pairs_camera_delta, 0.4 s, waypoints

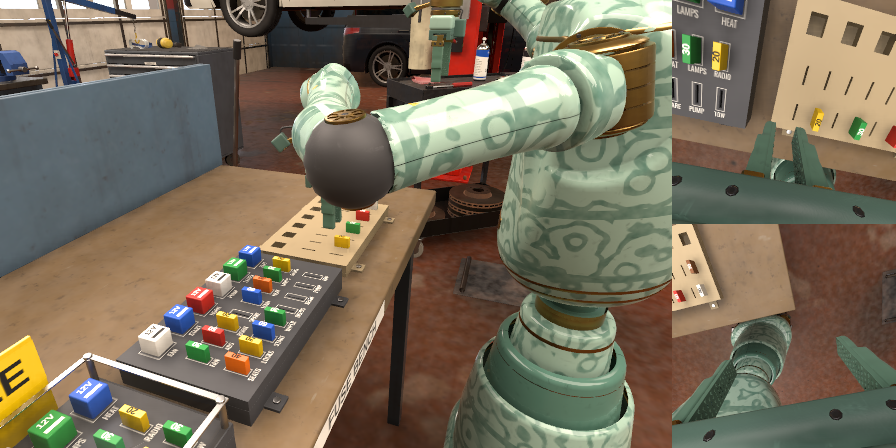R 240 -347 1014, 1 90 43, 36 -41 84, 110. L -6 -10 766, 1 90 43, 36 -40 84, 20. Base. Camera 427, -1 -90 -43

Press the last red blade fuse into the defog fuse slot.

R: position x=+0 y=+0 z=+0 rotation rx=-0.1 ry=+0.0 rz=+0.0 | L: position x=+57 y=-53 z=+141 rotation rx=+0.3 ry=+0.0 rz=+0.0 | base forward=+0 left=+0 turn_left=+0.0
